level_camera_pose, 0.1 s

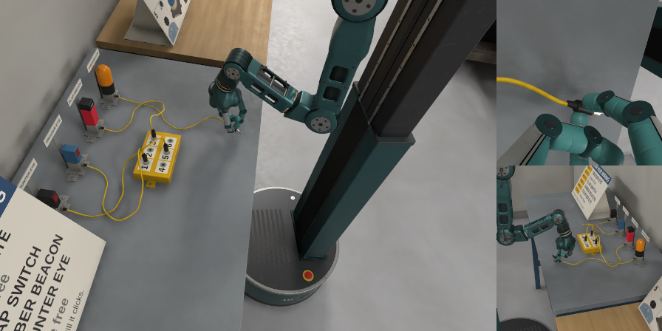R 52 822 757, 27 95 -14, 79 -30 -54, 19, tips 0 29 106, 11 6 152, -11 6 151. Base. Camera 856, 10 80 59, 99 -12 0
R513705439527595486579470446019t500500500i500500500m500500500 B500500500

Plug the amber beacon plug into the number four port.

R505702433513599502580491440004i484491490m517490488
